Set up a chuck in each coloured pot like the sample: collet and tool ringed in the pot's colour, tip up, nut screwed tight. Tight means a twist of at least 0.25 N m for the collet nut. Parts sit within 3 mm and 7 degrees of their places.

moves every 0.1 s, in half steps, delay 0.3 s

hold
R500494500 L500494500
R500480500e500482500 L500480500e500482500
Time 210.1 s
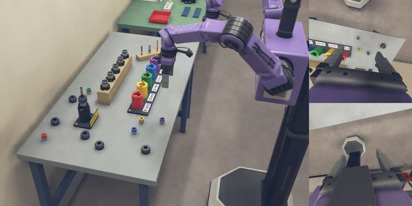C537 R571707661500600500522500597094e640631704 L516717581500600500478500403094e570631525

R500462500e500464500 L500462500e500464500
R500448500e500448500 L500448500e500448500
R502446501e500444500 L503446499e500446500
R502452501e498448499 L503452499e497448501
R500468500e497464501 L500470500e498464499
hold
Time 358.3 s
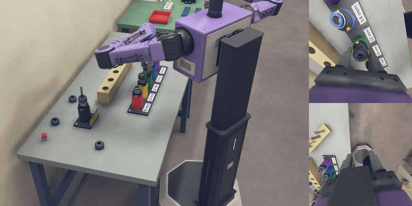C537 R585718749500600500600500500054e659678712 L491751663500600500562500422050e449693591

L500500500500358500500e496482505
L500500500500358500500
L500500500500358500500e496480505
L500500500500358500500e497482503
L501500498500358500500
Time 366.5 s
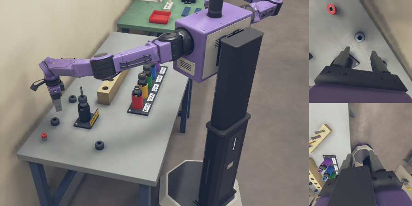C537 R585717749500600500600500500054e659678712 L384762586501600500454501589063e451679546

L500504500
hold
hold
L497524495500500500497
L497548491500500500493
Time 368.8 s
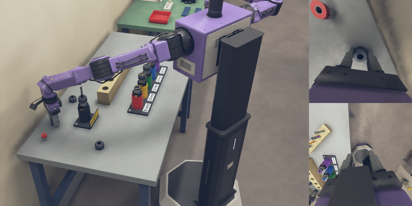C537 R585718749500600500600500500054e659678712 L380781582500600500443500582041e449686555

L566382558501438498500
L580400573501436498500
L590414580501436498500
L598430589501436498500
L603440593501438498500
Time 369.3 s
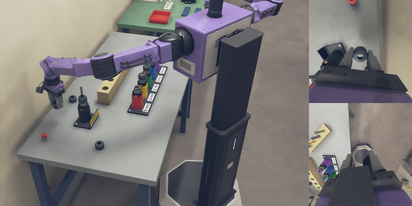C537 R585717749500600500600500500054e659678712 L386756588499600500417499556041e453676543

L608452596501438498500
L610458599501436498500
Re501500498 L612466599501436498500e483500528
L611472601501436498500e479500540
L614478600501438498500e476500549
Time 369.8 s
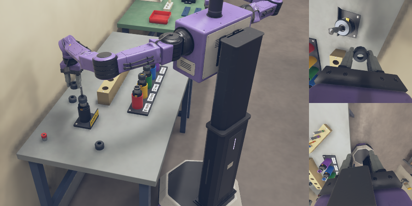C537 R585717749500600500600500500054e659678712 L407741606499600500401499513041e455673539

L613480602501438498500e471496560
L613484602501438498500e470494570
L613488602501436498500e470494579
L613492602501436498500
L612494599501436498500
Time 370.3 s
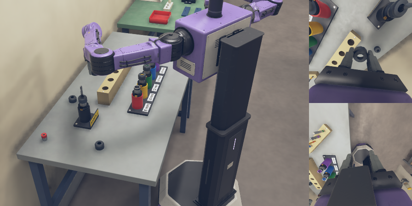C537 R585717749500600500600500500054e659678712 L430735628499600500406499467041e451673546

L612498599502438501500
L612498599502438501500e487484615
L614502600502438501500e497484627
L613504602503436499500e505484627
L611508601503436499500e516480631
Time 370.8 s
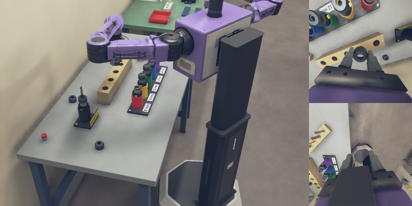C537 R585718749500600500600500500054e659678712 L454733649500600499431499428041e445670566

L609510601502436501500e529482637
L610512599502438501500e538488633
L607516596502440501500e547490625
L588518580503450499500e546496602
L565520560503460499500e540498575
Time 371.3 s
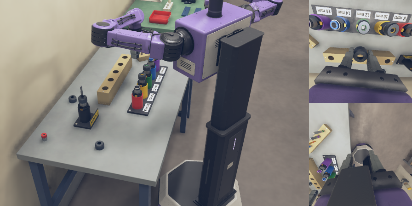C537 R585718749500600500600500500054e659678712 L478735670500600499471499404041e446666594

L537514535503476499500e523502541
hold
hold
L500498500
hold
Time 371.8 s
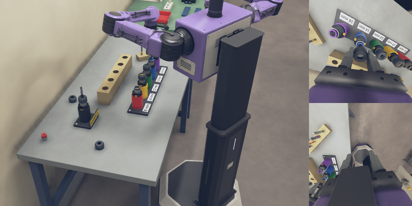C537 R585718749500600500600500500054e659678712 L496738686500600499506499400041e455665615

hold
L503518499
L505538497
L506550495
L503546497e502528507
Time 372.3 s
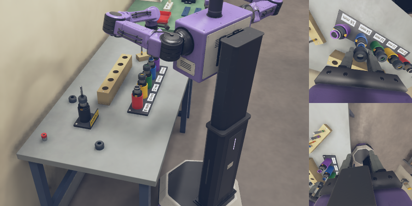C537 R585718749500600500600500500054e659678712 L496739687500600500507500400041e456665616

L501538498e499528502
L501532498
L500520500
L500510500
hold
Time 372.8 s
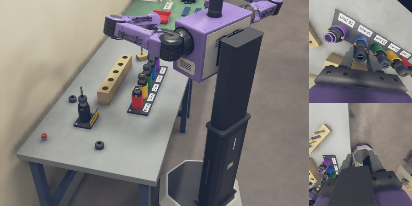C537 R585718749500600500600500500054e659678712 L497747686500600500507500400041e456669617

hold
L498504499500548500500
L499504497500598500500e497526495
L499504497500638500500e496538492
L499504497500648500500
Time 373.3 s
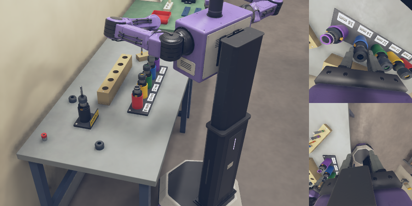C537 R585717749500600500600500500054e659678712 L497749686500600500507500400041e456671617

L497504497500650500500e497540491
L496504499500650500500
L496504499500650500500e499540491
L496504499500652500500e502538494
L497504501500652500500
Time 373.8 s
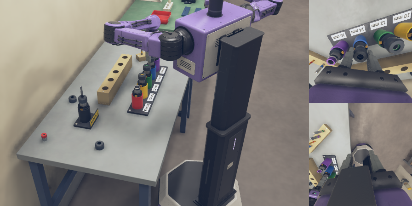C537 R585717749500600500600500500054e659677712 L497749686500600500428500431041e455676615

L497504501500652500500e502532494
L497504501500650500500e504534495
L497504501500650500500e506538495
L499504502500650500500e507534498
L499504502500650500500e507532498
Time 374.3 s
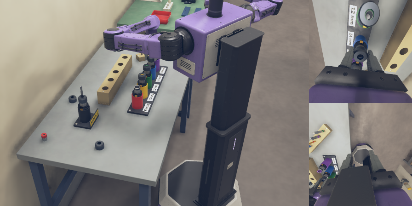C537 R585717749500600500600500500054e659678712 L496749686500600500406500534041e455683613

L499504502500650500500e508530500
L501504503500652500500e509532499
L501504503499652502500e511532499
L501504503500652500500
L501504503500650500500e511530499
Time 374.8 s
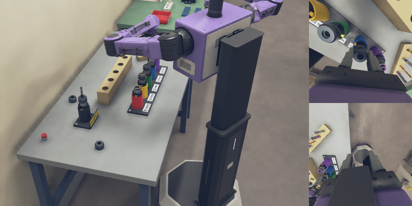C537 R585718749500600500600500500054e659678712 L496749686500600500487500599041e456690612

L502504501500650500500e511530499
L504504501500650500500e513536498
L504504501500652500500
L503504499500652500500e513530498
L503504499500652500500
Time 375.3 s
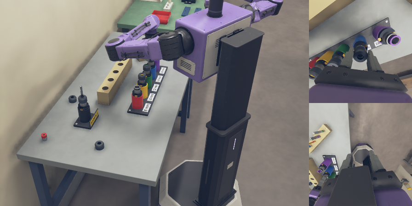C537 R585718749500600500600500500054e659678712 L496750687500600500583500556041e458696612

L503504499500650500500e514532496
L503504499500642500500
L501504498500602500500
Le507514498
L500504500500518500500
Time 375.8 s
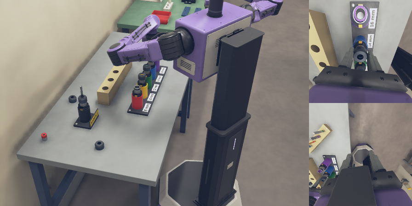C537 R585717749500600500600500500054e659678712 L497750687500600500587500450041e460702611

hold
hold
L500500500
hold
hold
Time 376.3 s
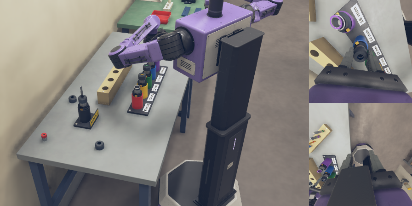C537 R585717749500600500600500500054e659678712 L497750687500600500556500417041e461705611

hold
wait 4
L500500500500500500514
L500500500500500500509
hold
L500502500500472500500
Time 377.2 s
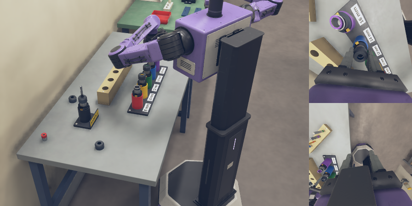C537 R585717749500600500600500500054e659678712 L497750687500600500556500417041e461704611

L498504499500426500500e493486502
L498504499500384500500e491482501
L498502499500362500500e491480501
L501500498500358500500
L501498498500358500500e489476503
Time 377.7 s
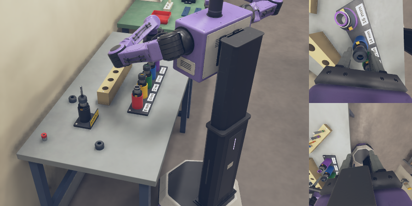C537 R585718749500600500600500500054e659678712 L497750687500600500574500433050e461703611

L499498497500358500500
L498498499500358500500e492478504
L498498499500356500500
L500500500500356500500e494478505
L500500500500356500500
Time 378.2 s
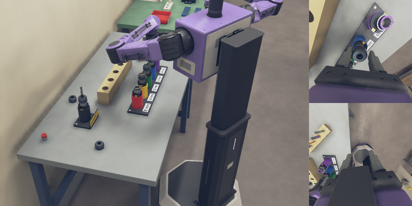C537 R585718749500600500600500500054e659678712 L497750686500600500595500530050e459699612

L500500500500358500500e494478505
L498498499500358500500e494474505
L499500497500358500500
L498498499500358500500e494472505
L498500499500358500500e496476505
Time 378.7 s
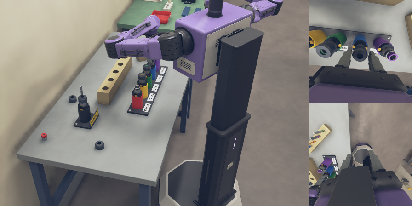C537 R585718749500600500600500500054e659678712 L497750687500600500520500598050e457693613

L500498500500358500500
L500500500500358500500e496472505
L500498500500358500500e498468508
L500498500500358500500e498474506
L500498500500382500500
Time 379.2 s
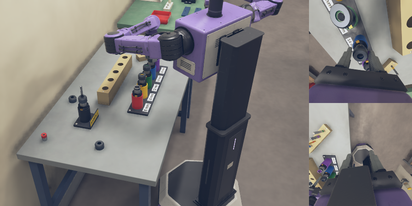C537 R585718749500600500600500500054e659678712 L496750686500600500425500566050e456687613

L501500498500422500460
L500500500500462500460
L501500498500488500460
hold
hold
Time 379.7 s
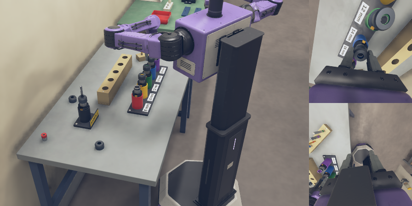C537 R585718749500600500600500500054e659678712 L496750686499600500401499487041e455681615

L501500498500530500500e499512496
L501500498500576500500
L501500498500618500500e502530494
L500500500498638499500
L500500500498642499500e502534492
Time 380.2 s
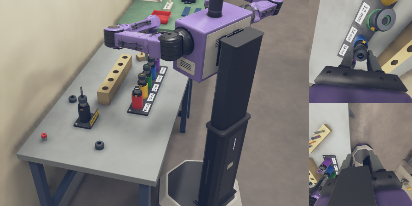C537 R585718749500600500600500500054e659678712 L496750686499600500400499492041e455681615

L500500500498644499500
L500500500500644500500e504534493
L498500499500646500500e504532493
L498500499500644500500
L498500499498644499500e506532494
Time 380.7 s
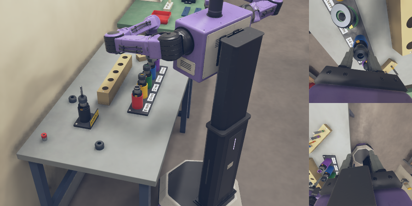C537 R585718749500600500600500500054e659678712 L496750686500600500440500580041e456687614

L498500499500644500500
L498500499500646500500e509530497
L499500502500646500500e508526496
L499500502500644500500e509528497
L499500502500644500500e509528497
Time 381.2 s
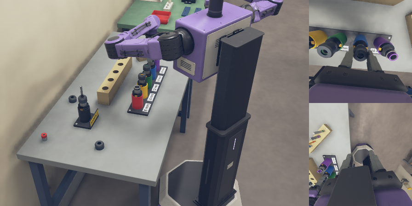C537 R585718749500600500600500500054e659678712 L496750686500600500541500591041e457693612

L499500502500644500500
L499500502500646500500e509526497
L499500502500644500500
L500500500500644500500e512530495
L500500500500644500500
